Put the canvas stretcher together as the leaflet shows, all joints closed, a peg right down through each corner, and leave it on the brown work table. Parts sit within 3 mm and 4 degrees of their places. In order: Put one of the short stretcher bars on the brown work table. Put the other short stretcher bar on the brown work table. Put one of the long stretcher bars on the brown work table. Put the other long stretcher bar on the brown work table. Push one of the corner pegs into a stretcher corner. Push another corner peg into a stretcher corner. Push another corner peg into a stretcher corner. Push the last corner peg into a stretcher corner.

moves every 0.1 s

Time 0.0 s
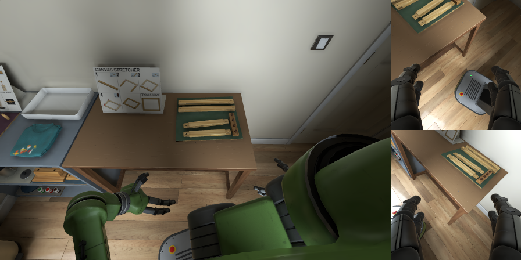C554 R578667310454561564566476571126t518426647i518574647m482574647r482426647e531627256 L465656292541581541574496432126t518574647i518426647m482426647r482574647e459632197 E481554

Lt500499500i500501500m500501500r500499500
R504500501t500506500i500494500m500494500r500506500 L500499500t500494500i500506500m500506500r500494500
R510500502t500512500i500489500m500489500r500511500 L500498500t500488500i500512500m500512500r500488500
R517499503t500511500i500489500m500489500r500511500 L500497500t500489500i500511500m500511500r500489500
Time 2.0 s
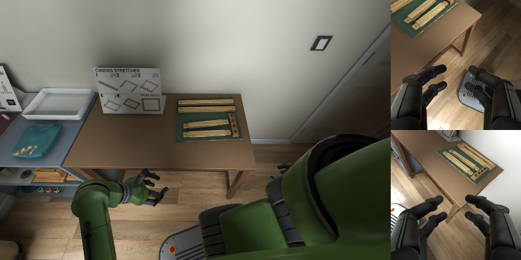C554 R589668312454561564566476571040t518470646i518525646m482525646r482475646e542629258 L465661298547581536565496424040t518530646i518475646m482475646r482525646e456634206 E481554

L500510521501512498500
L499509522501513498500
L499507522502513497500
L500505521503512497500
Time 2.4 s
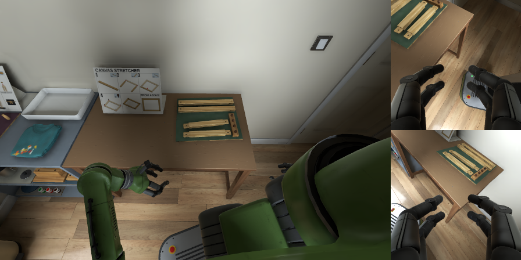C554 R589668312454562564566476571046t518469647i518531646m482531646r482469646e542629258 L465665308556578527548495413045t518531646i518470646m482470646r482530646e453637219 E481554

L500502519503512497500
L500500517503512497500
L501497514503511496500
L501496512503509496500
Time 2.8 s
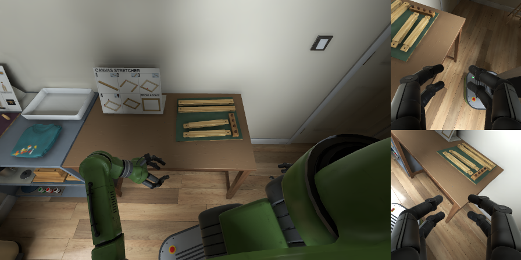C554 R589668312454562564566476571046t518469647i518531646m482531646r482469646e542629258 L466665314564574520533497406045t518531646i518469646m482469646r482531646e449637230 E481554

L501495510503508497500
L500495507503507497500
L501496505503505498500
L500497503502504498500
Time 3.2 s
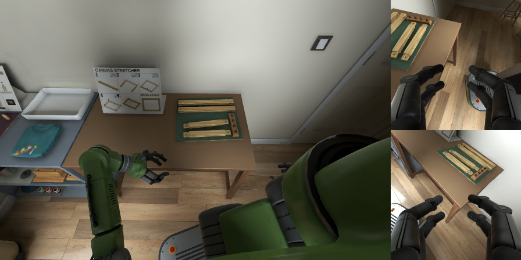C554 R589668312454562564566476571046t518469647i518531646m482531646r482469646e542629258 L467663318568571517525500403045t518531646i518469646m482469646r482531646e447636235 E481554

L501498501
hold
L500499499
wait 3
L500499499
hold
hold
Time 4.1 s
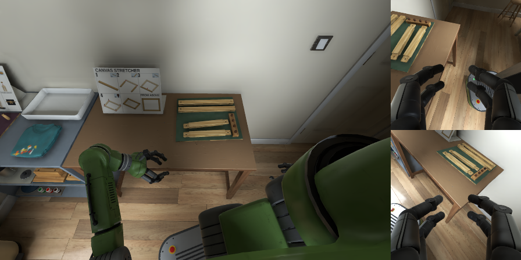C554 R589668312454562564566476571046t518469647i518531646m482531646r482469646e542629258 L467663318569571516523500403045t518531646i518469646m482469646r482531646e447636236 E481554

hold
R500499500
R502498505498499500500
R506496514496497501500
R510493527493495502500e527491508 Le500501500
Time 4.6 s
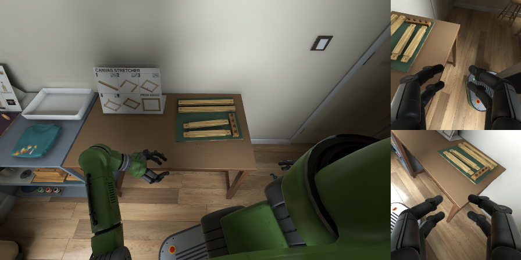C554 R590667316451563560564480574046t518469647i518531646m482531646r482469646e545629259 L467663318569571516523500403045t518531646i518469646m482469646r482531646e447636236 E481554

R511489539490495502500e534485514 L500499499e500502500
R508483550488494500500e520490510 Le500499500
R501478559488494499500
R492473563489494498500
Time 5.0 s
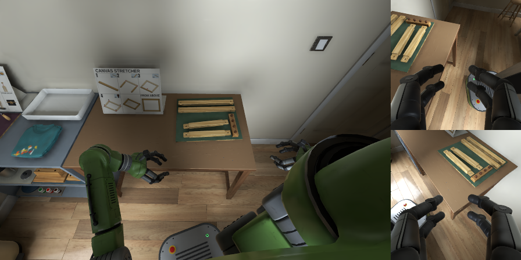C554 R592662337446572544557493582046t518469647i518531646m482531646r482469646e558624267 L466663318569571516523500403045t518531646i518469646m482469646r482531646e447637236 E481554

R483471562490495497500
R477472554492496496500
R477475542494497497500
R482481527497498498500
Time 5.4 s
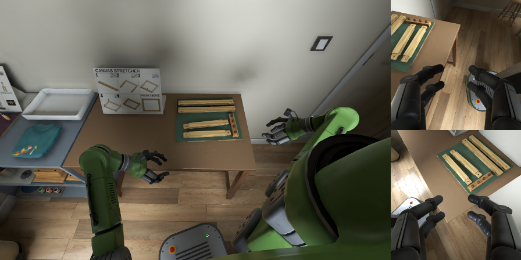C554 R584652356447578532552501585046t518469647i518531646m482531646r482469646e565617280 L467663317569571516523500403045t518531646i518469646m482469646r482531646e447637236 E481554

R490490512
hold
hold
hold
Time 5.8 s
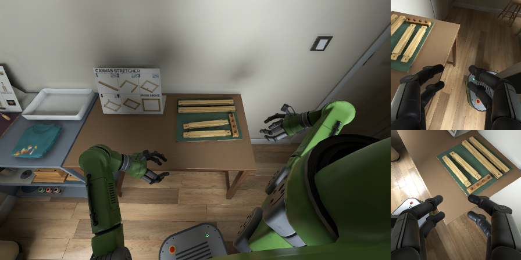C554 R582650359447579532552500585046t518469647i518531646m482531646r482469646e565616282 L467663317569571516523500403045t518531646i518469646m482469646r482531646e447637236 E481554

hold
hold
hold
R499498498
hold
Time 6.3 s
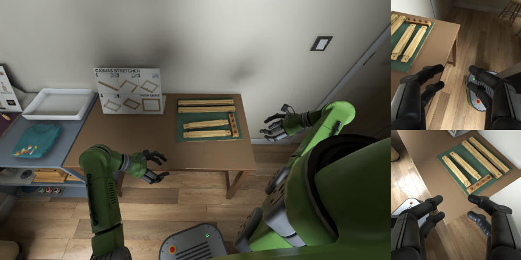C554 R582650359447579532552500585046t518469647i518531646m482531646r482469646e565616282 L467663317569571516523500403045t518531646i518469646m482469646r482531646e447637236 E481554

R499498498
hold
hold
hold
B506498500
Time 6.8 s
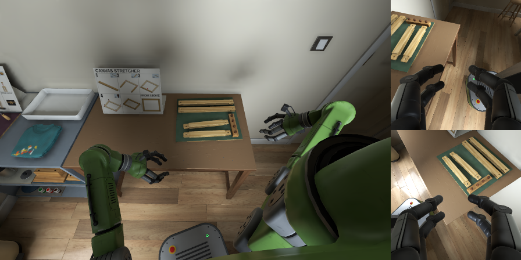C554 R582650359447579532552500585046t518469647i518531646m482531646r482469646e565616282 L467663317569571516523500403045t518531646i518469646m482469646r482531646e447637236 E481554

B516493501
B528488501
B538484502
B546481502
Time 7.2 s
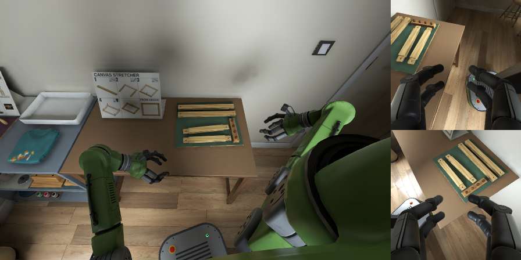C554 R582650360447578533552500585046t518469647i518531646m482531646r482469646e565616281 L466663319569571517524500403045t518531646i518469646m482469646r482531646e447637236 E481554

B553478502
B556476502
B557476502
B554477502
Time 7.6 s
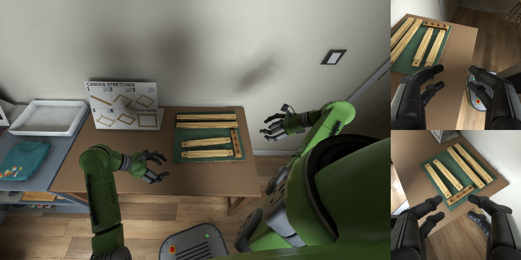C554 R582650358447579532552500585046t518469647i518531646m482531646r482469646e565616278 L467663317569571516523500403045t518531646i518469646m482469646r482531646e447637232 E481554

B550479502
B543482502
B535486501
B524490501
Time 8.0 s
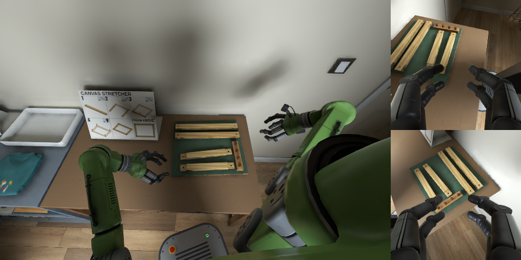C554 R582650357447579532552500585046t518469647i518531646m482531646r482469646e564615278 L466663316569571516523499403045t518531646i518469646m482469646r482531646e447636232 E481554

B512495500
hold
hold
hold
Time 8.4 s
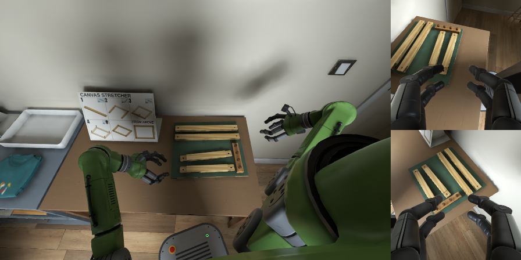C554 R582650358447579532552500585046t518469647i518531646m482531646r482469646e565615281 L467663317569571516523500403045t518531646i518469646m482469646r482531646e447637235 E481554

hold
hold
hold
hold
